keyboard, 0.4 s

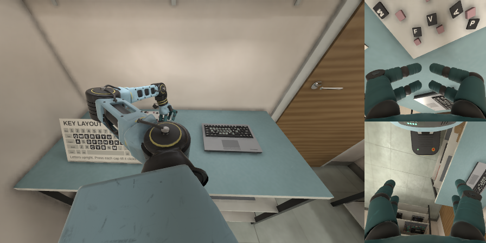R 230 139 -41, 0 100 0, -22 0 98, 112, tips 19 -66 131, 19 66 131, -19 66 131, -19 -66 131. L -75 523 561, 25 96 -14, 50 -1 86, 12, tips 19 14 109, 19 -14 109, -19 -14 109, -19 14 109. Base. Head 77 42. Camera 1375, 0 68 74, 100 0 0

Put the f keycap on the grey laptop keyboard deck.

L> a24 f16 w5 q3 x1
